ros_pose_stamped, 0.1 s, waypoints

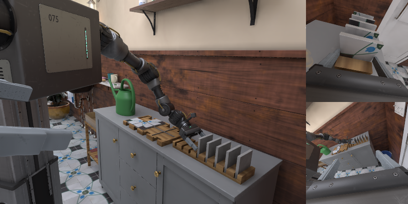R 344 -348 435, 35 87 -34, 86 -44 -26, 110. L 542 414 62, 72 -54 -44, -60 -80 0, 99. Base. Camera 536 -524 505, -26 94 -24, 96 27 2
right_pose: {position: {x: 0.3444, y: -0.3476, z: 0.4350}, orientation: {x: -0.736, y: -0.360, z: -0.424, w: 0.385}}
right_gripper: {position: 0.1100}
left_pose: {position: {x: 0.5418, y: 0.4135, z: 0.0616}, orientation: {x: 0.804, y: -0.267, z: 0.504, w: 0.165}}
left_gripper: {position: 0.0994}
base: {forward: 0.0000, left: 0.0000, turn_left: 0.000}

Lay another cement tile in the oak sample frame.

right_pose: {position: {x: 0.3440, y: -0.3480, z: 0.4350}, orientation: {x: -0.736, y: -0.360, z: -0.425, w: 0.385}}
left_pose: {position: {x: 0.5415, y: 0.4147, z: 0.0909}, orientation: {x: 0.805, y: -0.269, z: 0.501, w: 0.169}}
left_gripper: {position: 0.0895}
